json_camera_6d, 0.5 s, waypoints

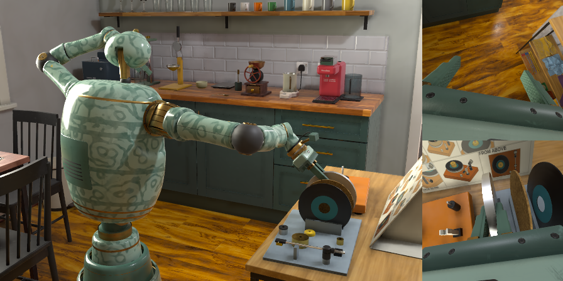R 386 130 1598, 69 71 -10, -39 26 -88, 13. L -304 -314 2138, 59 60 54, 52 23 -82, 110. Base. Camera 724, -1 -96 -28
{"right": {"position": [0.386, 0.130, 1.598], "rotation": [0.607, -0.652, -0.456, -0.390, 0.256, -0.885], "gripper": 0.013}, "left": {"position": [-0.304, -0.314, 2.138], "rotation": [0.618, -0.767, 0.172, 0.519, 0.234, -0.822], "gripper": 0.110}, "base": [0.000, 0.000, 0.000]}

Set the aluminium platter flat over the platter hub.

{"right": {"position": [0.387, 0.071, 1.586], "rotation": [0.565, -0.654, -0.504, -0.404, 0.313, -0.859], "gripper": 0.000}, "left": {"position": [-0.305, -0.314, 2.138], "rotation": [0.617, -0.768, 0.172, 0.519, 0.234, -0.822], "gripper": 0.110}, "base": [0.000, 0.000, 0.000]}
